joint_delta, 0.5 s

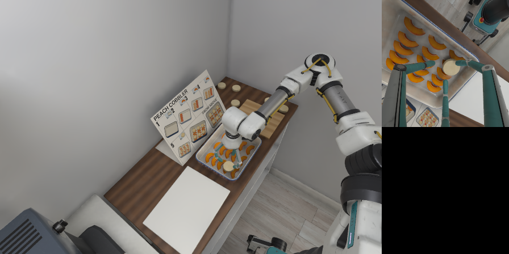R joints 111 58 -116 131 90 -76 -16, 467 -226 63, 1 0 -100, 6 100 0, 62, tips 0 -38 199, 33 19 199, -32 19 199. Torso joints 343. Base. Camera 301 316 989, 36 -53 -77, -87 -48 -7

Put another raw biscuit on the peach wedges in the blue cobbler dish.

R545608489345542447360499t500500500i500500500m500500500 B500500500
